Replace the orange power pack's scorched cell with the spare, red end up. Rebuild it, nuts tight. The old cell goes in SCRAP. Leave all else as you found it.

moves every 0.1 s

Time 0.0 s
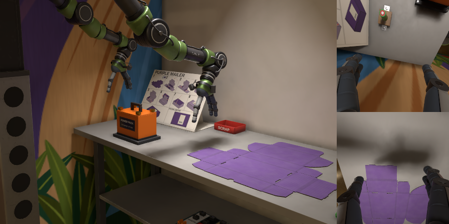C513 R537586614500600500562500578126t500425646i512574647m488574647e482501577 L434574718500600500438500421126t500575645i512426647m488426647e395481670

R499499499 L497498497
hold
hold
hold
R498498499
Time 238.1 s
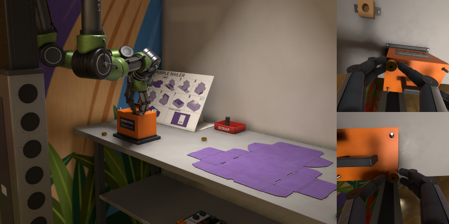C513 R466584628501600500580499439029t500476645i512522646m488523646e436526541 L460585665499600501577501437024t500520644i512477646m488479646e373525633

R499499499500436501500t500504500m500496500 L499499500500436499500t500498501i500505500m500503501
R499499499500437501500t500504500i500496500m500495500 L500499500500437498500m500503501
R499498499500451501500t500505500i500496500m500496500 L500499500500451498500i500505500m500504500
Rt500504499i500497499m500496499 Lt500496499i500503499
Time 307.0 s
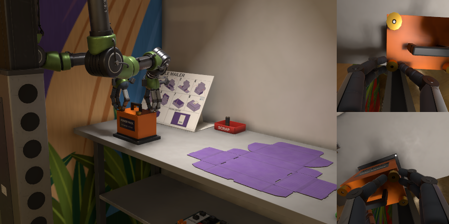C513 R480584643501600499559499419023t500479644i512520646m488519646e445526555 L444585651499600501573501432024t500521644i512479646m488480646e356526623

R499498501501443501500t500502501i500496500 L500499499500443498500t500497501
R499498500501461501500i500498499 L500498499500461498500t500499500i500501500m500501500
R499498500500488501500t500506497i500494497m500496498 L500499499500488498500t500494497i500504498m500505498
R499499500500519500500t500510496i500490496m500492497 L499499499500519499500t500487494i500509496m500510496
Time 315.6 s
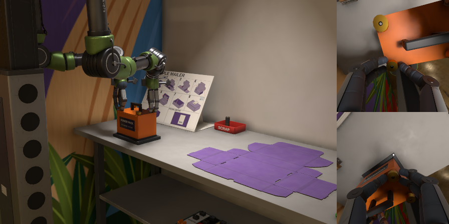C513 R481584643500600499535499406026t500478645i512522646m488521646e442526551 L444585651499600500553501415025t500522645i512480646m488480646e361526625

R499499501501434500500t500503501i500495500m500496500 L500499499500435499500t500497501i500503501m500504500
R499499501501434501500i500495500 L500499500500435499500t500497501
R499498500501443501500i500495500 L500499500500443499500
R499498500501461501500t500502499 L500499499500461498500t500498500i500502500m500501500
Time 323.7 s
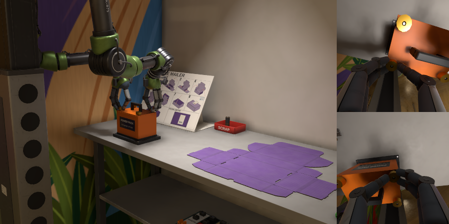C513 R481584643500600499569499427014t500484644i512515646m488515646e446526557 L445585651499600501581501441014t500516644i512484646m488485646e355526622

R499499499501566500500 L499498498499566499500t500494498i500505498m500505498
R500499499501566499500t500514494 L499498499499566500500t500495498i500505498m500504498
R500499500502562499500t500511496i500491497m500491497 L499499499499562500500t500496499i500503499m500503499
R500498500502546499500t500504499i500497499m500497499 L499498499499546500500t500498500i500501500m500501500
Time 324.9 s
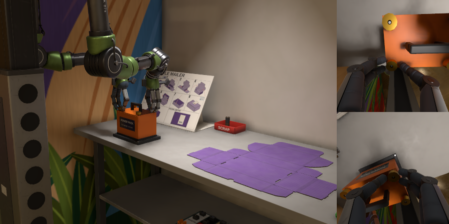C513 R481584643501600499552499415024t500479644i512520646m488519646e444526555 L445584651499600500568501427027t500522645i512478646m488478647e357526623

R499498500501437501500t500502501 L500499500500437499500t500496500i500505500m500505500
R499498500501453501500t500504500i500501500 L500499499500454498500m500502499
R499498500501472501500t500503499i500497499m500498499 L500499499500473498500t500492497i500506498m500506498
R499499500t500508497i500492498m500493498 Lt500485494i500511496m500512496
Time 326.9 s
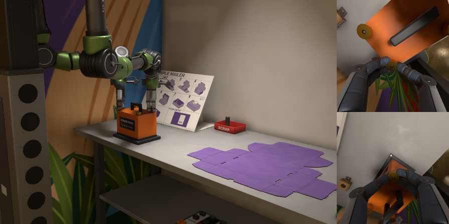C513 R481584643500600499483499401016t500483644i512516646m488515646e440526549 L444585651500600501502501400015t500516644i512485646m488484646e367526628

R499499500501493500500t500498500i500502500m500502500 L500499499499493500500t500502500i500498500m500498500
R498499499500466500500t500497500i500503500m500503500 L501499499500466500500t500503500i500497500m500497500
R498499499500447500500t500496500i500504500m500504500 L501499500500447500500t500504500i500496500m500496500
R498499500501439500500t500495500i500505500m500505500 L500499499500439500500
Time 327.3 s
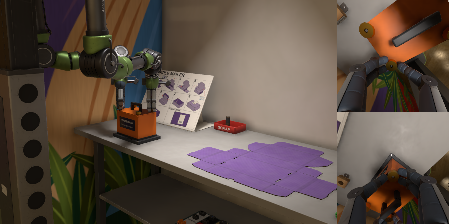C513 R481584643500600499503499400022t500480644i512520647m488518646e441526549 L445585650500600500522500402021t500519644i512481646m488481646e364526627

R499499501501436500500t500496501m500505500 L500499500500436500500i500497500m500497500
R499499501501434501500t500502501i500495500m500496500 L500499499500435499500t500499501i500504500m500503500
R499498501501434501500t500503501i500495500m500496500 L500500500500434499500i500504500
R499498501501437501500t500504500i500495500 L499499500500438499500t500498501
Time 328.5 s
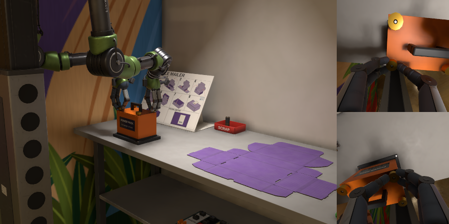C513 R481584643500600499547499412014t500484644i512515646m488516646e444526555 L444585651500600501563501422015t500516644i512484646m488484645e357526623

R500499499501565499500t500511496i500490497m500490497 L499498499499565500500t500485494
R500499499501562499500t500509496i500492497m500492497 L499498499499562500500t500489496i500510497m500509497
R499498500502546499500t500503499i500498499m500497499 L500498499499547500500t500496499i500503499m500503499
R499498500502524499500t500499500i500501500m500501500 L500498499499525500500t500501500i500499500m500499500
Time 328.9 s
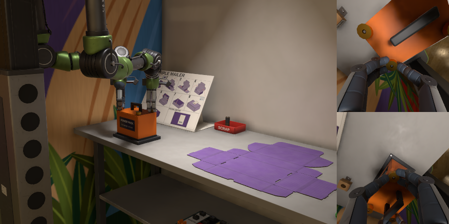C513 R481584643500600499483499401015t500484644i512515646m488516646e440526549 L444585651500600500502500400016t500517644i512484646m488484646e367526628

R498499500501493499500t500498500i500502500m500502500 L500499499500493501500t500502500i500498500m500498500
R498499499500466500500t500497500i500503500m500503500 L501499499500466501500t500503500i500497500m500497500
R498499499500448500500t500496500i500503500m500504500 L500500500500447500500
R498499500500439500500i500503500 L500499500500439500500
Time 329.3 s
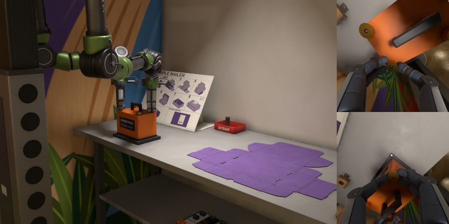C513 R481584643500600499503499400022t500480644i512519646m488519646e441526549 L445584650500600500522500402022t500520644i512481646m488480646e364526627

R499499501501435500500t500498500 L499499500500435499500
R499499501501434500500t500501501i500497500m500496500 L500499499500435499500t500499502i500503501m500502501
R499498501501434501500 L500499499500434499500t500498502i500504501m500503501
R499498500501437501500t500502501 L500499500500438499500t500497501i500504500m500504500
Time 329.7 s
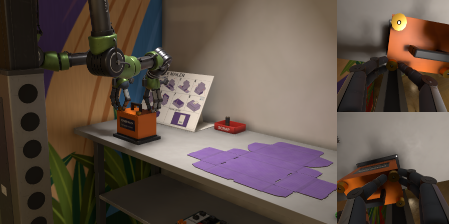C513 R481584643501600499567499426022t500479645i512518646m488519646e446525557 L445585651499600500580501440021t500520646i512482647m488481647e354526622

R499498500501453501500t500503500i500501500m500497500 L500499499500454498500t500497499i500503499
R499499500501475501500t500501500i500498500m500499500 L500499499500476498500t500492497i500507498m500507498
R499499500500507501500t500506497i500493498m500494498 L500499498500507499500t500499500i500501500m500501500
R500499500500535500500t500513495i500488496m500489496 L499499498500534500500m500501500
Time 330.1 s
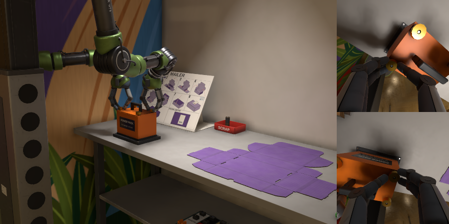C513 R480584643500600500589500454018t500482644i512517646m488517647e449525562 L445585651500600500596500471016t500517645i512484647m488483646e349525620

R500499500500553500500t500515493i500486494m500486494 L499499498500553500500
R500499500500562500500i500488495 L499499498500562500500m500501500
R500499500501565500500t500514494i500487495m500486495 L500499499499565499500m500501500
R500499500501566500500 L500499499499566499500i500502499
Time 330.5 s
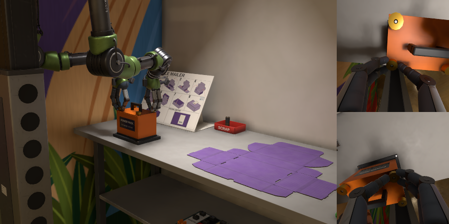C513 R481584643500600499555499417014t500485643i512515645m488515646e444526555 L444585651499600501570501428018t500518646i512483647m488483647e357526623

R500499499501566499500 L499499499499566500500m500502500
R500499500502563499500t500511496i500490497m500490496 L499499499499563500500t500503500i500498499m500497500
R499498500502547499500t500504499i500497499m500497499 L500499498499547501500t500508499i500493499m500493500
R499498500502525499500t500499500i500501500m500501500 L500499498499525501500t500508499i500492499m500492500
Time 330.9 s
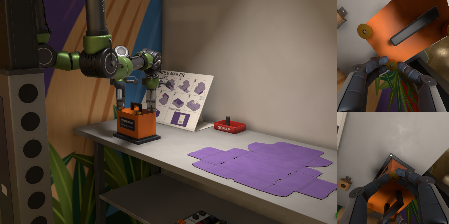C513 R481584643500600499483499401014t500484643i512515646m488516646e440526549 L444585651501600501502501400023t500521646i512481646m488481647e367526628

R498499500501493500500t500498500i500502500m500502500 L500499498499493501500t500505500i500495500
R498499499500466500500t500497500i500503500m500503500 L499499500500465500500t500501501m500498500
R498499500500448500500t500497500i500503500m500503500 L499499500500447500500i500500501
R498499500501439500500 L499499500500439500500t500499500
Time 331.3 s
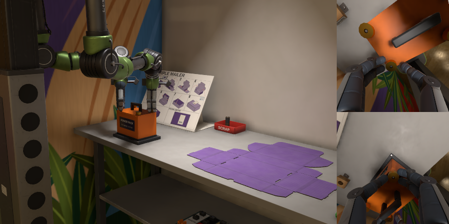C513 R481584643500600498504498400021t500480644i512518646m488519646e441526550 L444585650500600500522500403032t500525646i512476646m488476647e364526627

R498498501502436500500 L500499500500436500500
R499499500502434500500t500500502i500497501m500496501 L500499500500435499500t500495500i500504500m500505500
R500498501501434501500t500501502 L500499500500434499500t500495500i500505500
R500499500501437501500t500502501m500497500 L500499499500437499500t500495500i500505500m500506500
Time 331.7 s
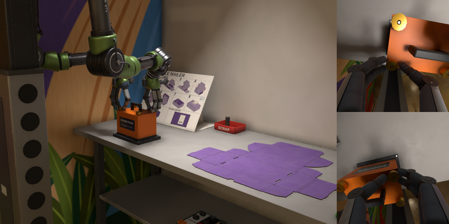C513 R481584643501600499567499426021t500480645i512518647m488518647e446525557 L444585651499600500580501440026t500522646i512479647m488479647e354526622

R499498500501453501500t500501500i500498499m500497499 L500499499500454498500t500496500i500505500m500505500
R499498500501472501500t500506498i500494498m500494498 L500499499500473498500t500494498i500504499m500504499
Rt500511495i500490496m500490496 L500499499t500488496i500509497m500508497
Rt500512495i500489496m500488496 Lt500489495m500509496
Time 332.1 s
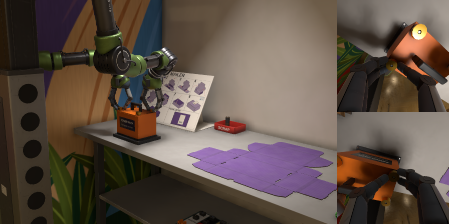C513 R480584643500600501591500459017t500483644i512517647m488516647e450524563 L445585651500600500597500476016t500516645i512482647m488483646e349525620

Rt500510496i500489496 Lt500495498i500506498m500505498
Rt500506498i500491497m500492497
Rt500508497i500490496m500491496 Lt500494498i500507498
R499499500t500510496i500489496m500489496 Lt500492497i500508497m500506498
R499499500500503499500t500511496i500488496 L500499499500503500500m500507498
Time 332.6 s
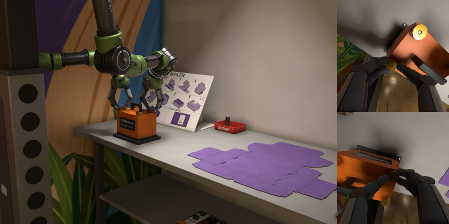C513 R481584643500600500591500459016t500483644i512517646m488515646e450524563 L445585651500600500597500477016t500516644i512482646m488484646e348525620

R499499500500520499500t500512495i500487495m500488495 L499499499500519500500
R499499500500539500500 L499499499500538500500
R500499500500554500500 L499499498500554500500m500506498
R500499500500561500500t500507498i500492497m500492497 L499499498500562500500
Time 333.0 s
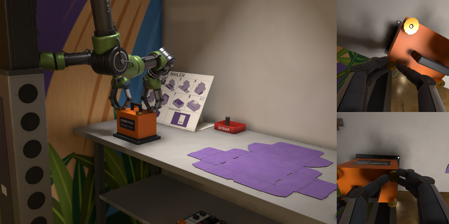C513 R481584643500600500574499433015t500483644i512516646m488515646e447525559 L444585651499600500586501448015t500516644i512483646m488484646e352525621

R500499500501564500500 L499499498500565500500t500491497i500508498m500506498
R500499499501565500500t500509497i500492498m500490497 L499499499499566499500t500493497i500507498m500505498
R499499499501566500500t500511496i500492497m500489496 L499498499499566500500t500491497i500508498m500506498
R499498499501563499500t500509497i500494498m500492497 L499498499499562500500t500493498i500507498m500505498
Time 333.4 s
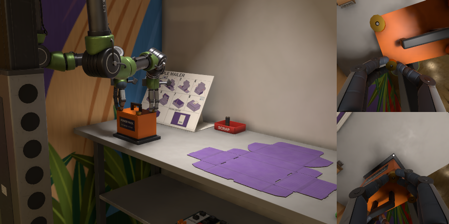C513 R481584643500600498514499401014t500483644i512513646m488515646e442526551 L444585651500600501532501405014t500515644i512483646m488485646e362526626

R499498501502547499500t500503499i500499499m500497499 L500498499499546500500t500498499i500502499m500502499
R499499499500498500500t500499500i500502500m500501500 L499499499500498500500t500501500i500500499m500499500
R499500499t500498500i500503500m500501500 L500500499t500503500i500499500m500497500
Rt500497500i500504500m500502499 Lt500504500i500498500m500496500
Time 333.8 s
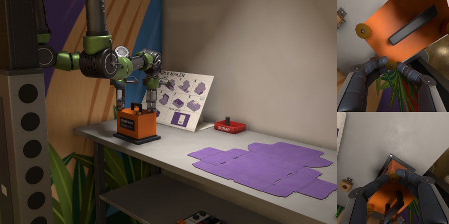C513 R481584643499600499491499400018t500481644i512515646m488517647e441526549 L444585650500600501510501401017t500517644i512481646m488483646e365526628

Rt500496500i500504500m500504500 Lt500505500i500496500m500496500
Rt500495500i500507500m500506500 Lt500505501i500495500m500495501
Rt500497501i500506501 Lt500505501
Rt500498501 L499499500500500500500i500499500
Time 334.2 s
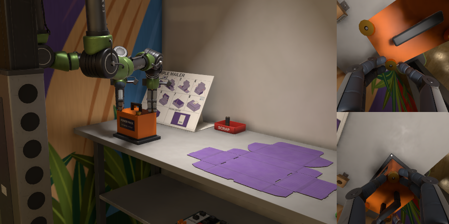C513 R481584643500600498498498400028t500477645i512522646m488522646e441526550 L444585650500600501517501401028t500522645i512476646m488478647e364526627

hold
Rt500499500 L499499500499486500500
L500499500500464500500
L501500500500444500500
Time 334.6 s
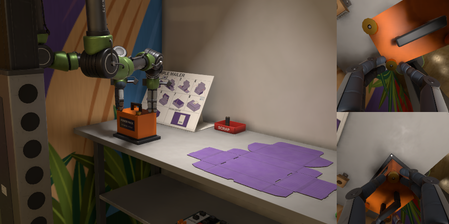C513 R481584643499600498498498400030t500476645i512523647m488523646e441526550 L444585651500600500529501404030t500524645i512476646m488477647e363526627

L501500499500433499500t500499500i500501500m500502500
L501499499500429499500t500496500i500505500m500506500
L501499500500429498500t500496500
L501499500500443498500t500496500i500505500m500505500
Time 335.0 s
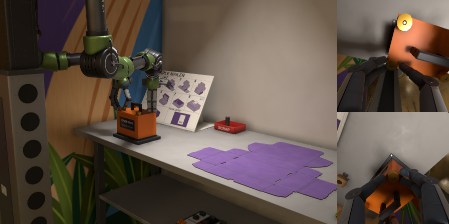C513 R481584643500600498498498400031t500475645i512523647m488523646e441526550 L444585651498600500586501449023t500521645i512480647m488481647e353526621

L501499499500464498500t500499500i500501500m500501500
L501499499t500494498i500505498m500505498
Lt500488496i500509497m500510497
Lt500483493i500514495m500515494
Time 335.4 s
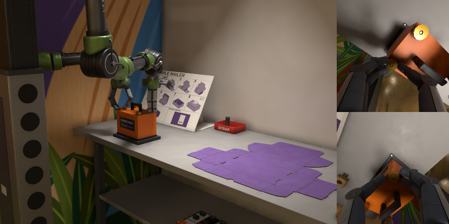C513 R481584643500600498498498400031t500475645i512523647m488523646e441526550 L445585651500600500597500478017t500517644i512482646m488484646e349525620

R499499499
Lt500490496i500510497m500510496
Lt500491497m500510497
hold
L500499499500514500500
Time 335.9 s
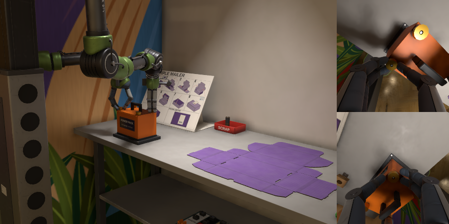C513 R481584643500600498498498400031t500475645i512523647m488523646e441526550 L445585651500600500597500477015t500516644i512483646m488485646e348525620

L499499499500533500500
L500499499500550500500t500489495i500511496m500510496
L500499499500560500500t500488495i500512496m500510496
L500499499500564499500i500513496
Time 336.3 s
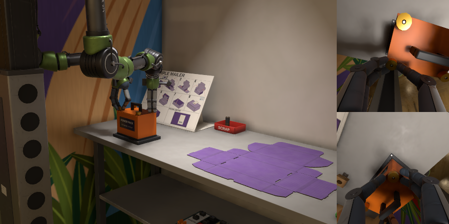C513 R481584643500600498498498400031t500475645i512523647m488523646e441526550 L444585651499600501575501433013t500515644i512482646m488487646e354526622

L500498499499566499500t500489496m500508497
L500500500500490500500m500507497
L501500500
Lm500503499
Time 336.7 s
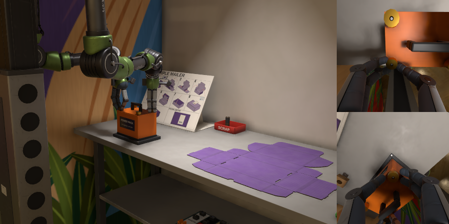C513 R481584643500600498498498400031t500475645i512523647m488523646e441526550 L444585650499600501568502426012t500515644i512482646m488489645e357526623

Li500515495
hold
L500500500500502500500i500513495
hold
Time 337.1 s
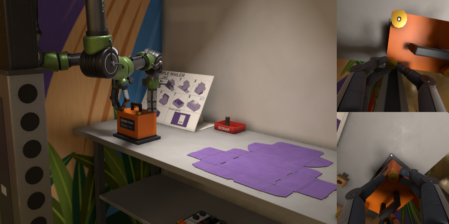C513 R481584643500600498498498400031t500475645i512523647m488523646e441526550 L444585650499600501573501432012t500515644i512481647m488489645e355526622

hold
hold
R499499499501499500500 L500500501500497499500t500492497i500511496m500503499
R499499499502495499500 L501499502499494498500t500497499i500504499m500501500
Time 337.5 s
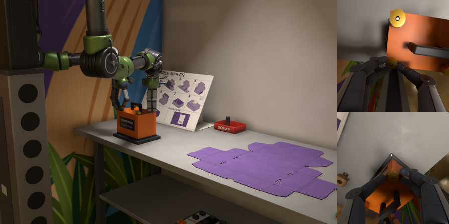C513 R481584643500600499499499400031t500475645i512523647m488523646e441526550 L444585650499600501573501431012t500515644i512481646m488489645e355526623

R499500499501478499500 L501499502499491498500t500501500i500499500m500499500
R499500500501458500500 L502499502499489499500t500502500i500498500m500498500
R499499501500441500500 L502499502500488499500t500503500i500497500m500497500
R499499502501436501500 L503499503500488500500t500499500i500501500m500500499
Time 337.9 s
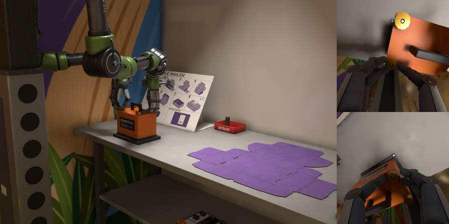C513 R481584643501600499532499405031t500475645i512523647m488523646e443526552 L444585650500600499579499439018t500517644i512479647m488486646e354526622

R499498502501450501500t500504499i500496499m500497499 L502499502500491500500t500502500i500498500m500498500
R499499501501470501500t500502500i500499500m500499500 L501499502500494500500t500501500i500499500m500499499
Rt500505499i500495499m500496499 Li500499500m500499499
Rt500499500i500501500m500501500
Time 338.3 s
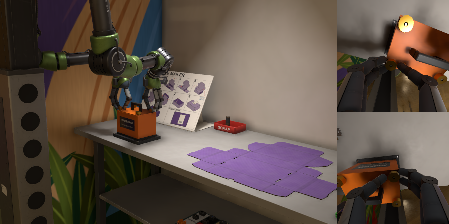C513 R481584643500600500569500428026t500478645i512521646m488521646e446525558 L445585651500600499584499445021t500518644i512478647m488483646e353526622

Rt500499501m500501501 L500499500
Rt500498501 Lm500502499
Lm500503499
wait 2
Lm500504499
hold
R500500499 Lm500505499
hold
Lm500505499
hold
Lm500505499
Lm500506498
hold
Rt500505500i500496501m500494500 Lt500498501i500505500m500500501
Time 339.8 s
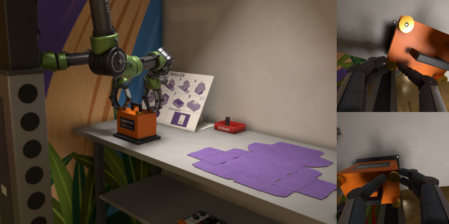C513 R481584643500600500570500428028t500477645i512522646m488522647e447525558 L445585651500600499584499445021t500518644i512478647m488483646e353526622

R500499500 L500499498m500499501
Rt500505500i500495500m500494500 Lt500498501i500505500
R499498500t500505500i500494500m500495500 L499500498t500498501i500505500
Rt500507498i500494498m500494498 Lt500495498i500506498m500507498
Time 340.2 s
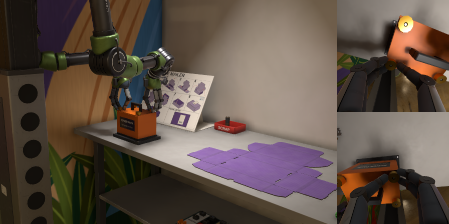C513 R481584643500600500570500428017t500483646i512516647m488517648e447525558 L445584651500600499584499445017t500516645i512482647m488482647e353526621

R499499499t500514494i500489496m500488495 Lt500485493i500514495m500515495
R500499499500503500500t500512494i500491496 L499500499501504500500t500477487i500521491m500521491
R500499499501510500500 L499500499501511500500t500481490i500518493m500518493
R500498499501517500500t500513494i500491496m500488495 L499499499501517500500t500487494i500513495m500512495
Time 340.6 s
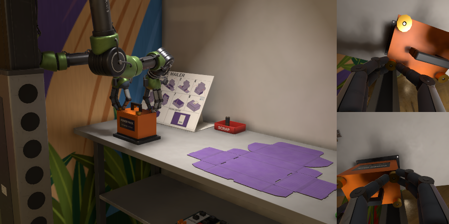C513 R481584643500600500566500425014t500484645i512514646m488516647e446525557 L445585651500600500580500441013t500514644i512483646m488484646e353526622

R500498500501521500500t500516493i500490496m500486494 L499499499500521500500t500484492i500515493m500515494
R500498500500523500500t500521490i500486494m500483492 L499499499500523500500t500480490i500518492m500517493
R500498500500524500500t500524488i500484493m500480491 L499499499500524500500t500477487i500521490m500520491
R500498499500524500500t500525486i500483492m500478490 L499499499500524500500t500475486i500522490m500521490
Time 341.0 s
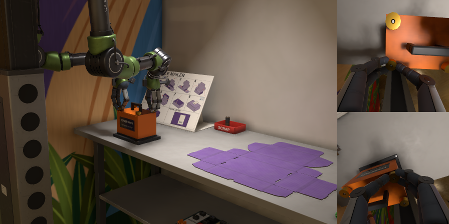C513 R481584643500600500546500411013t500484644i512514645m488516646e444526555 L445585651500600500564500423013t500514644i512484646m488485646e356526623

R500498499501524500500i500483492 L500499499500524500500
R499498499501521500500t500526486m500477489 L500499499500520500500m500521490
R499498499501515500500i500483492m500475488 L500499499500514500500
R497499498500508500500i500486493m500473487 L500499499500508499500
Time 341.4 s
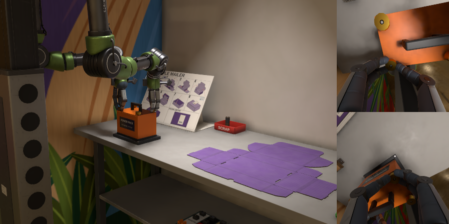C513 R482584644500600501527501404009t500487643i512509644m488518647e443526552 L444585651500600501548501412012t500514643i512483646m488485646e360526625

R497499498i500486494m500472487
Rt500518491i500489495m500468484
hold
hold
R496502498499514501500t500512495i500494498m500477490
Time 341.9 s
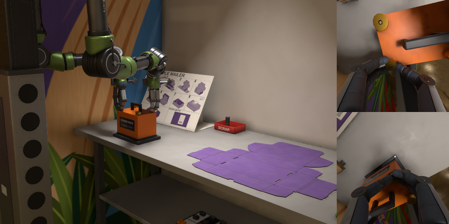C513 R482584644501600501525501403005t500491641i512508643m488519647e442526551 L444585651500600501546500411012t500513643i512483646m488485646e360526625

R497502498499529501500t500507499i500499500m500481493
R497502498499541501500t500504500i500502501m500483494
R497502498499544501500t500501501m500487496
R497503498500534501500t500500499i500502501m500495499
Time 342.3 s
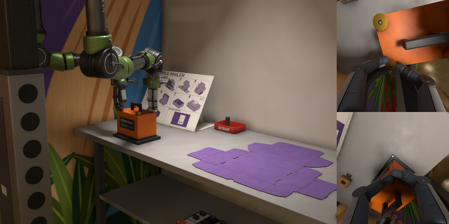C513 R482583644500600501491501400004t500492641i512506643m488520648e441526549 L444585651500600501546501411012t500513643i512483646m488485646e360526625

R496504499500518500500t500499499i500502500m500500499
R495504499499490500500t500497500i500504501m500501499
R494503499499465500500t500496500i500506501m500502499
R494503499499447501500t500494501i500508502m500503500
